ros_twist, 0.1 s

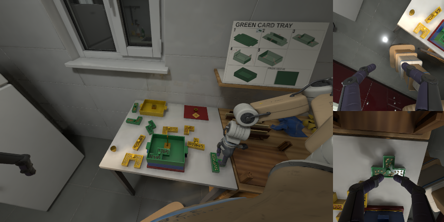R 225 -414 870, 0 0 -100, -84 54 0, 21, tips 0 -19 146, 0 19 147. L 340 263 1166, 0 0 -100, 0 -100 0, 59, tips 0 38 146, 0 -38 146. Base. Head -26 43. Camera 90 -38 1478, 66 -32 -68, -44 -90 0

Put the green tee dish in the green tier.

right_twist: {linear: {x: -0.001, y: -0.002, z: -0.006}, angular: {x: 0.00, y: 0.00, z: 0.00}}
right_gripper: {position: 0.021}
right_thumb: {thumb_x: 0.000, thumb_y: 0.000, thumb_z: 0.000}
right_index: {index_x: 0.000, index_y: 0.000, index_z: 0.000}
left_twist: {linear: {x: 0.000, y: 0.000, z: 0.000}, angular: {x: 0.00, y: 0.00, z: 0.00}}
left_gripper: {position: 0.060}
left_thumb: {thumb_x: 0.000, thumb_y: 0.000, thumb_z: 0.000}
left_index: {index_x: 0.000, index_y: 0.000, index_z: 0.000}
cmd_vel: {linear: {x: 0.000, y: 0.000}, angular: {z: 0.00}}
head: {pan: 0.00, tilt: 0.00}
